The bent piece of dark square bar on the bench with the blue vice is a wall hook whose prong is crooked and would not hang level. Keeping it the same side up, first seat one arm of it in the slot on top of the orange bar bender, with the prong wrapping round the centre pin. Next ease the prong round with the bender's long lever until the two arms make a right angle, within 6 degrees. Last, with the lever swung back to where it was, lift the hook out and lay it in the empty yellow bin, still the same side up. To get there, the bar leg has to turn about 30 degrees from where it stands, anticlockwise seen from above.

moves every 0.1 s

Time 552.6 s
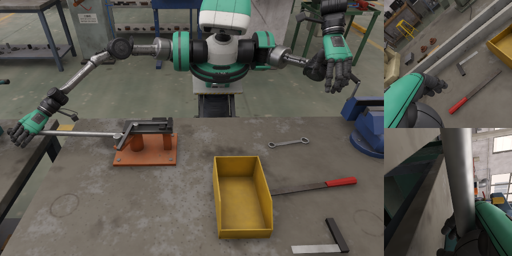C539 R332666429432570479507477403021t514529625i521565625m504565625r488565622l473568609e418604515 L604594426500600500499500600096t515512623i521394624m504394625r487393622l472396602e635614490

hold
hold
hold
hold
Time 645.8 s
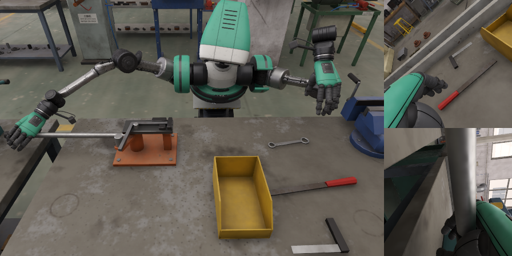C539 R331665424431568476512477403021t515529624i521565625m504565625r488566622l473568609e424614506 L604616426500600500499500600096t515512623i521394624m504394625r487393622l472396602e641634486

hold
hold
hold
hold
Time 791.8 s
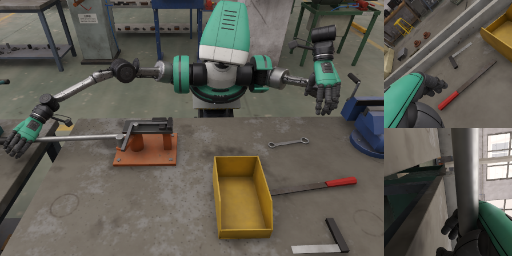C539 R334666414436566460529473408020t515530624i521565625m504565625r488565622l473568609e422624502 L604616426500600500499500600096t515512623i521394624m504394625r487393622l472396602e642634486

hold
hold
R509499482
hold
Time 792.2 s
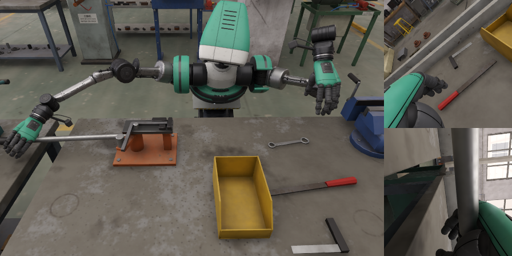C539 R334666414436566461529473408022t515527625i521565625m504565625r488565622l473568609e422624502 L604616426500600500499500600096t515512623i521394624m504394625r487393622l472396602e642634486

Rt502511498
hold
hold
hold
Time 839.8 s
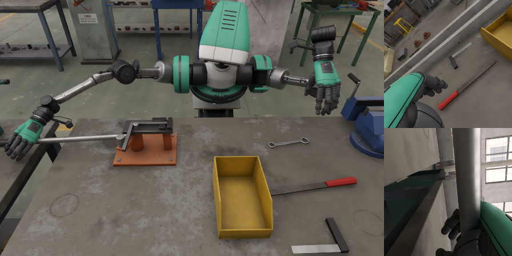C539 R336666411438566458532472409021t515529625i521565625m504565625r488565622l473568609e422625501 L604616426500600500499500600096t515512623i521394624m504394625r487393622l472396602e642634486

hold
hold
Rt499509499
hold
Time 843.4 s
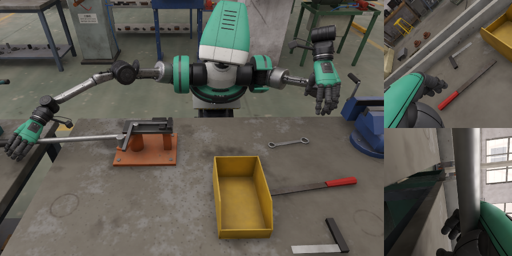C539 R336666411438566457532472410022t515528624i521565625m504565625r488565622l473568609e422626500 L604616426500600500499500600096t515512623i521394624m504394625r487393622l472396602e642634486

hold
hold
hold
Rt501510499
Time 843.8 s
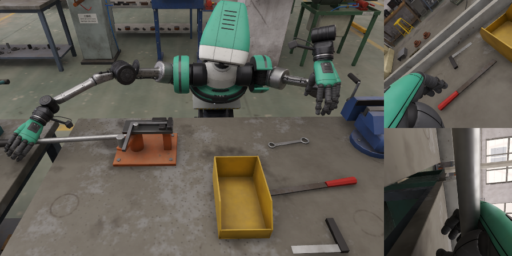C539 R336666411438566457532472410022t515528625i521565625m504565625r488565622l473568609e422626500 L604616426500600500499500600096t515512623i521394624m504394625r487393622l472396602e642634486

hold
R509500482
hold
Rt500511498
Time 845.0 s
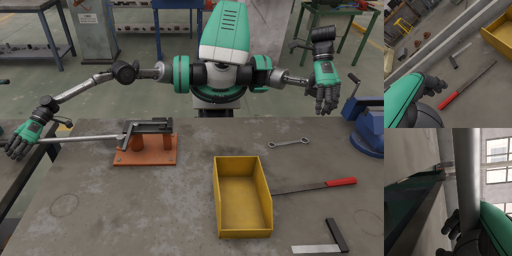C539 R336666411438566457532472410022t515528625i521565625m504565625r488565622l473568609e422626500 L604616426500600500499500600096t515512623i521394624m504394625r487393622l472396602e642634486

hold
hold
L502504494
hold
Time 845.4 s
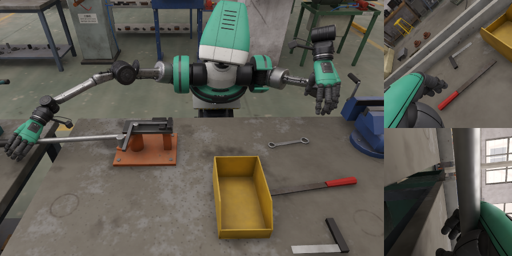C539 R336666411438566457533472410022t515528625i521565625m504565625r488565622l473568609e422626500 L604616427500600500499500600096t515512623i521394624m504394625r487393622l472396602e642634486

Rt499511498
hold
hold
hold
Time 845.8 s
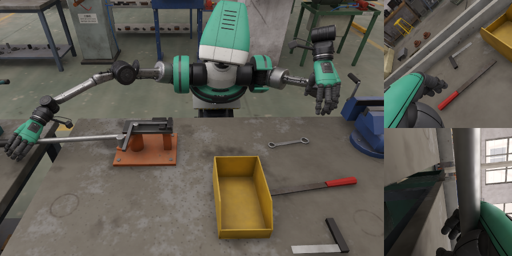C539 R336666411438566457533472410021t515529624i521565625m504565625r488565622l473568609e422626500 L604616427500600500499500600096t515512623i521394624m504394625r487393622l472396602e642634486

hold
hold
hold
hold
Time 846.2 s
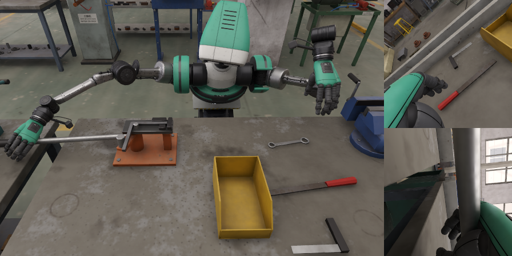C539 R336666411438566457533472410020t515529624i521565625m504565625r488565622l473568609e422626500 L604616427500600500499500600096t515512623i521394624m504394625r487393622l472396602e642634486

hold
hold
Rt499509499
hold
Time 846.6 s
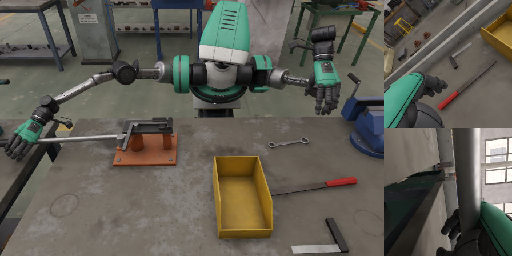C539 R336666411438566457533472410021t515529624i521565625m504565625r488565622l473568609e422626500 L604616427500600500499500600096t515512623i521394624m504394625r487393622l472396602e642634486

hold
hold
hold
hold
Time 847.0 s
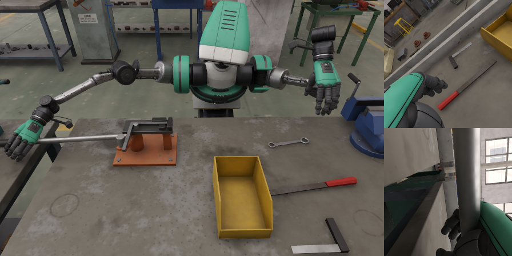C539 R336666411438566457533472410022t515528625i521565625m504565625r488565622l473568609e422626500 L604616427500600500499500600096t515512623i521394624m504394625r487393622l472396602e642634486

hold
hold
hold
hold
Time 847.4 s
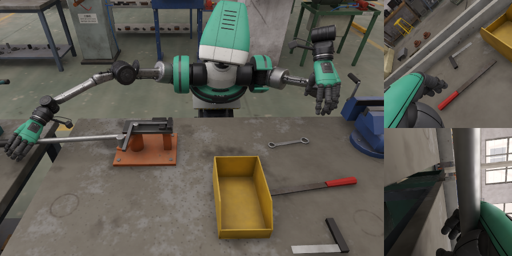C539 R336666411438566457533472410022t515528625i521565625m504565625r488565622l473568609e422626500 L604616427500600500499500600096t515512623i521394624m504394625r487393622l472396602e642634486

hold
hold
hold
hold
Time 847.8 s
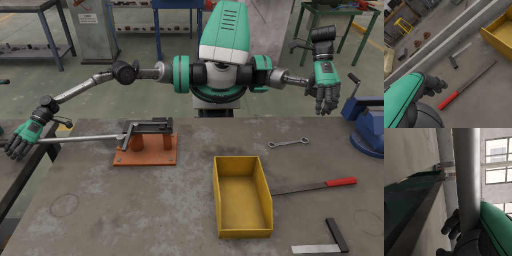C539 R336666411438566457533472410022t515528625i521565625m504565625r488565622l473568609e422626500 L604616427500600500499500600096t515512623i521394624m504394625r487393622l472396602e642634486

hold
R509500481
Rt500511498
hold
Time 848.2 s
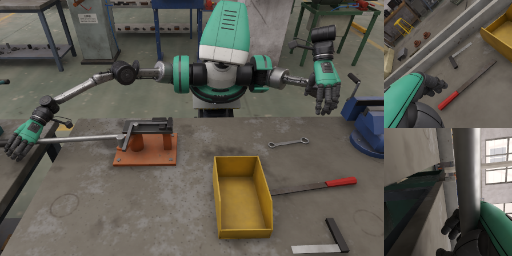C539 R336666411438566457533472410021t515529625i521565625m504565625r488565622l473568609e422626500 L604616427500600500499500600096t515512623i521394624m504394625r487393622l472396602e642634486

R509500482505505503500
hold
hold
R509500481505505503500
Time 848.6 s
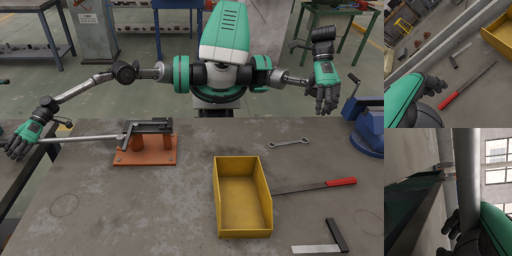C539 R336666411438566457533472410020t515530624i521565625m504565625r488565622l473568609e422626500 L604616426500600500499500600096t515512623i521394624m504394625r487393622l472396602e642634486

Rt499509499
hold
hold
hold
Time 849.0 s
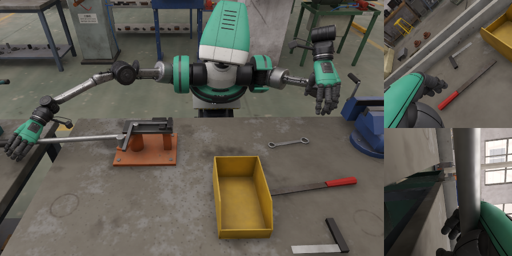C539 R336666411438565457533472410021t515528624i521565625m504565625r488565622l473568609e422626500 L604616427500600500499500600096t515512623i521394624m504394625r487393622l472396602e642634486

hold
hold
hold
hold
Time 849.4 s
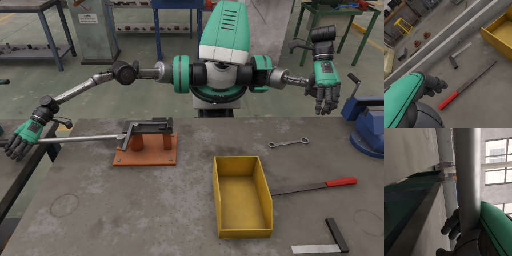C539 R336666411438565456533472410022t515528625i521565625m504565625r488565622l473568609e422626500 L604616427500600500499500600096t515512623i521394624m504394625r487393622l472396602e642634486

hold
hold
hold
hold
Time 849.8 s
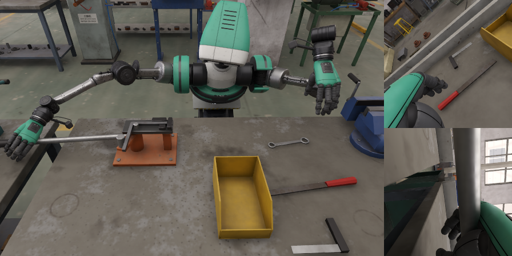C539 R336666411438565457533472410022t515528625i521565625m504565625r488565622l473568609e422626500 L604616427500600500499500600096t515512623i521394624m504394625r487393622l472396602e642634486

hold
hold
hold
hold
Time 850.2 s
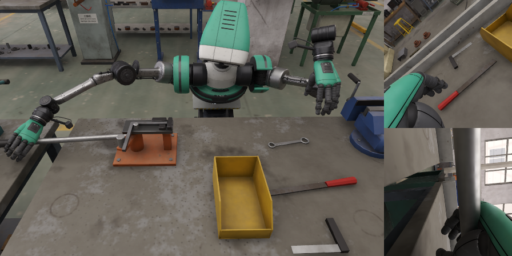C539 R336666411438565457533472410022t515528625i521565625m504565625r488565622l473568609e422626500 L604616427500600500499500600096t515512623i521394624m504394625r487393622l472396602e642634486

hold
hold
hold
Rt500511498
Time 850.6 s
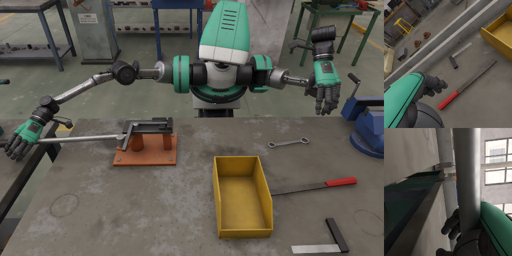C539 R336666411438565457533472410022t515528625i521565625m504565625r488565622l473568609e422626500 L604616427500600500499500600096t515512623i521394624m504394625r487393622l472396602e642634486

hold
hold
hold
hold
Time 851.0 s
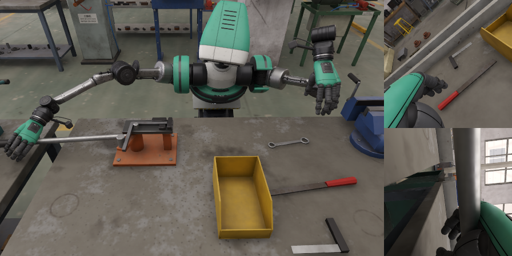C539 R336666410438565457533472410020t515530624i521565625m504565625r488565622l473568609e422626500 L604616427500600500499500600096t515512623i521394624m504394625r487393622l472396602e642634486

hold
Rt500509499
hold
hold
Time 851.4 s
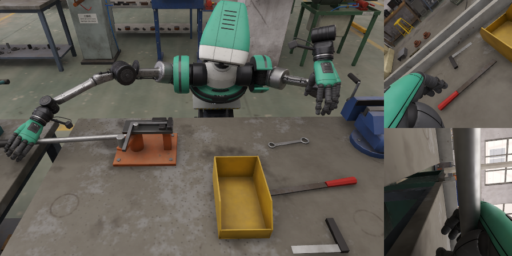C539 R336666410438565457533472410021t516529624i521565625m504565625r488565622l473568609e422626500 L604616427500600500499500600096t515512623i521394624m504394625r487393622l472396602e642634486

Rt500509499
hold
hold
hold
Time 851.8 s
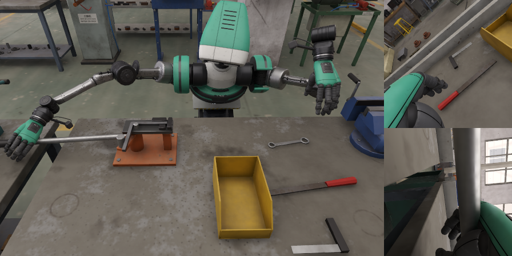C539 R336666410438565457533472410022t516528625i521565625m504565625r488565622l473568609e422626500 L604616427500600500499500600096t515512623i521394624m504394625r487393622l472396602e642634486

hold
hold
hold
hold
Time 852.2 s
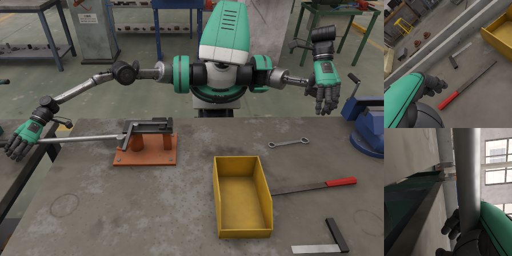C539 R336666410438565457533472410022t516528625i521565625m504565625r488565622l473568609e422626500 L604616427500600500499500600096t515512623i521394624m504394625r487393622l472396602e642634486

hold
hold
hold
hold
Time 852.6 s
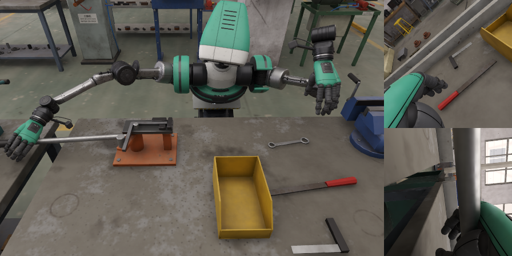C539 R336666410438565457533472410022t516528625i521565625m504565625r488565622l473568609e422626500 L604616427500600500499500600096t515512623i521394624m504394625r487393622l472396602e642634486

hold
hold
hold
hold
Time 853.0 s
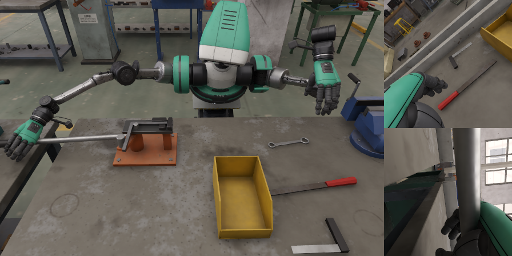C539 R336666410438565457533472410022t516528625i521565625m504565625r488565622l473568609e422626500 L604616426500600500499500600096t515512623i521394624m504394625r487393622l472396602e642634486

hold
Rt500510498
hold
Rt500510499
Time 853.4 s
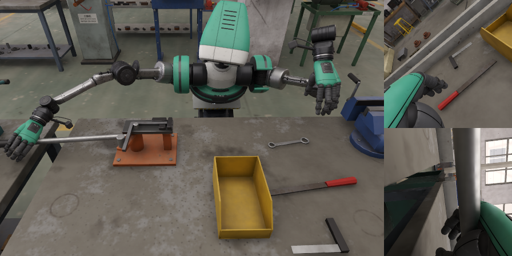C539 R336666410438565457533472410021t516529624i521565625m504565625r488565622l473568609e422626500 L604616426500600500499500600096t515512623i521394624m504394625r487393622l472396602e642634486

R509500482
hold
hold
hold
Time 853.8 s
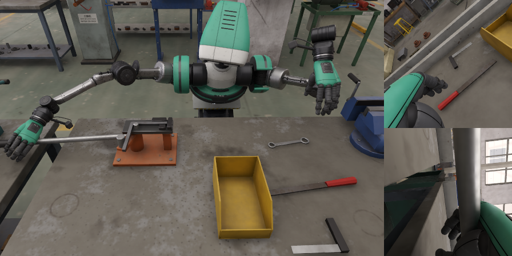C539 R336666410438565457533472410022t516527625i521565625m504565625r488565622l473568609e422626500 L604616426500600500499500600096t515512623i521394624m504394625r487393622l472396602e642634486

Rt501512498
hold
hold
hold
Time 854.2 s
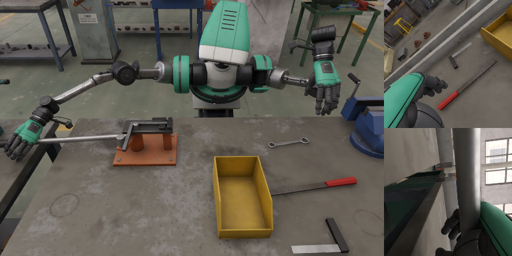C539 R336666410438565457533472410021t516529624i521565625m504565625r488565622l473568609e422626500 L604616426500600500499500600096t515512623i521394624m504394625r487393622l472396602e642634486

hold
hold
hold
hold
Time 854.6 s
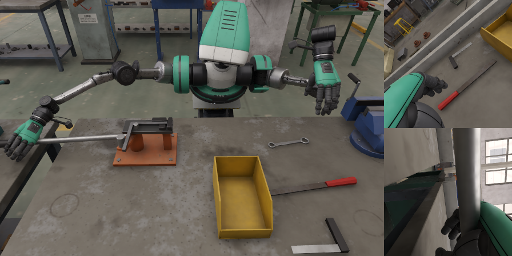C539 R336666410438565457533472410021t516529624i521565625m504565625r488565622l473568609e422626500 L604616426500600500499500600096t515512623i521394624m504394625r487393622l472396602e642634486

hold
hold
hold
hold
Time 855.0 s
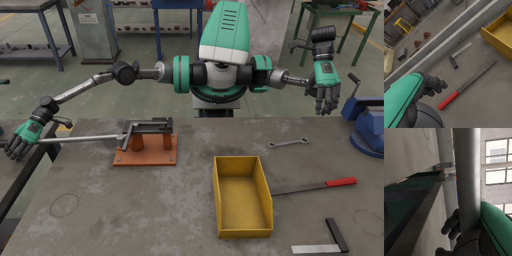C539 R336666410438565457533472410021t516529624i521565625m504565625r488565622l473568609e422626500 L604616426500600500499500600096t515512623i521394624m504394625r487393622l472396602e642634486

hold
hold
hold
hold
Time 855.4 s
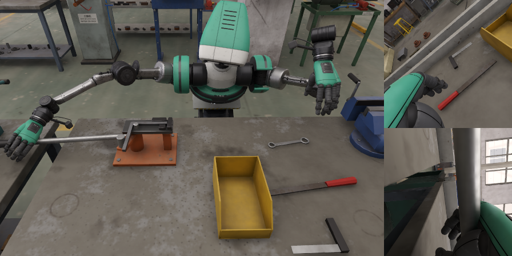C539 R336666410438565457533472410021t516529624i521565625m504565625r488565622l473568609e422626500 L604616426500600500499500600096t515512623i521394624m504394625r487393622l472396602e642634486

hold
hold
hold
hold
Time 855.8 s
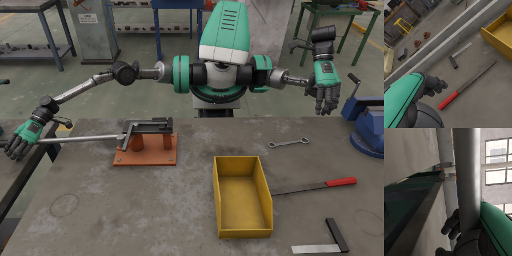C539 R336666410438566457533472410021t516529624i521565625m504565625r488565622l473568609e422626500 L604616426500600500499500600096t515512623i521394624m504394625r487393622l472396602e642634486

R509500482
hold
hold
hold
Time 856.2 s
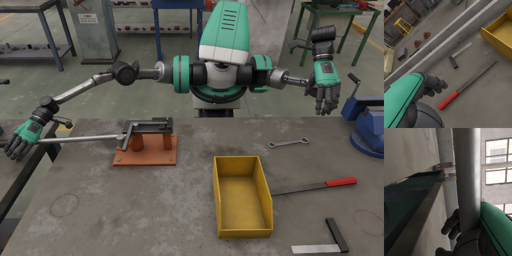C539 R336666410438566457533472410021t516529624i521565625m504565625r488565622l473568609e422626500 L604616426500600500499500600096t515512623i521394624m504394625r487393622l472396602e642634486

hold
hold
hold
hold
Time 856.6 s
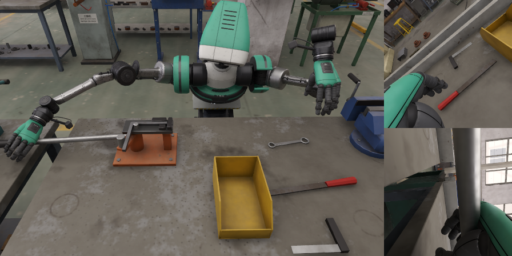C539 R336666410438566457533472410021t516529624i521565625m504565625r488565622l473568609e422626500 L604616426500600500499500600096t515512623i521394624m504394625r487393622l472396602e642634486

hold
hold
hold
Rt500511499
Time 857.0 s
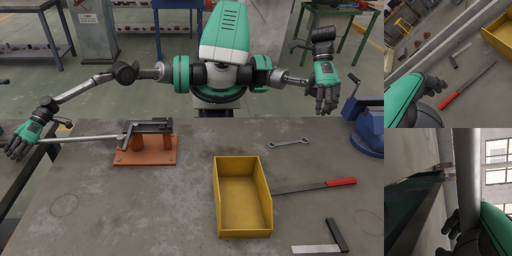C539 R336666410438566457533472410021t516529624i521565625m504565625r488565622l473568609e422626500 L604616426500600500499500600096t515512623i521394624m504394625r487393622l472396602e642634486

hold
hold
hold
hold
